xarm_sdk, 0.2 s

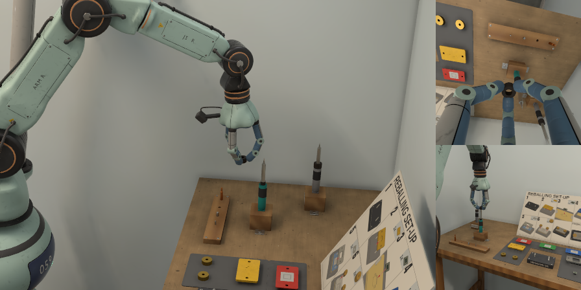R 498 184 1011, 10 2 -99, 30 95 5, 17, tips 0 -16 146, 15 9 146, -15 8 146. Base. Camera 653 -1252 1696, -14 90 -41, 99 16 2
arm.set_servo_cartesian([497.8, 183.5, 1010.7, 177.1, 5.1, 162.4])
arm.set_gripper_position(103)
arm.move_thumb(0.0, -15.9, 146.2)
arm.move_index(14.7, 8.6, 146.0)
arm.move_middle(-14.9, 8.3, 146.3)
base.move(0.0, 0.0, 0.0)

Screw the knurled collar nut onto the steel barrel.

arm.set_servo_cartesian([525.8, 206.0, 1025.8, 176.2, 6.8, 165.7])
arm.set_gripper_position(14)
arm.move_thumb(0.0, -11.2, 144.1)
arm.move_index(8.7, 5.1, 143.0)
arm.move_middle(-8.7, 5.1, 143.2)
